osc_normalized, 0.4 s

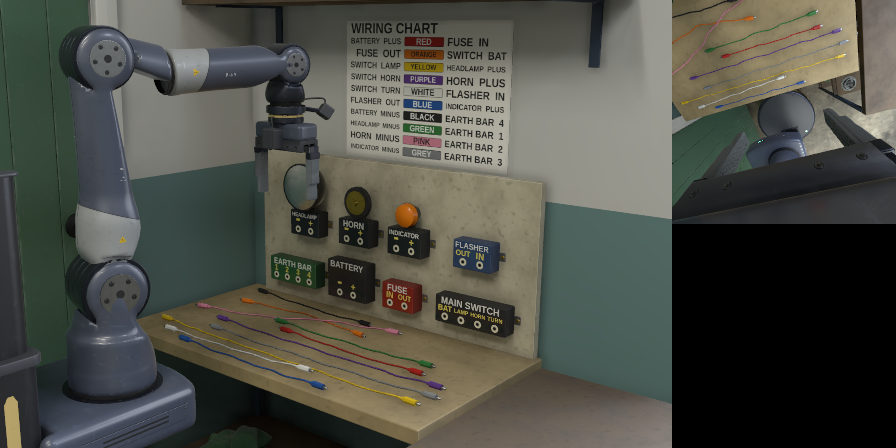R 389 -92 1145, 0 0 -100, 0 -100 0, 110. Base. Camera -749 -1180 1432, 74 63 -22, 65 -76 0

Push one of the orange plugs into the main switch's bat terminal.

[0.002, 0.004, -0.232, 0.000, 0.000, 0.000, -1.00, 0.000, 0.000, 0.000]
